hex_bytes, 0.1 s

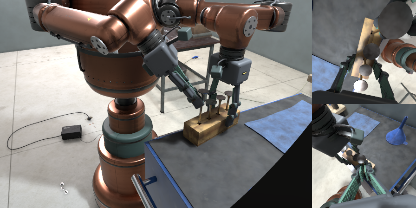R 109 315 529, 63 78 -5, -8 0 -100, 5. L 197 395 581, 0 100 0, -60 0 80, 59. Camera 1414, 0 53 85, 100 -1 0

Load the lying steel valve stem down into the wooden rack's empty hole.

7E1806818800800800FFF800800800800800800A3A
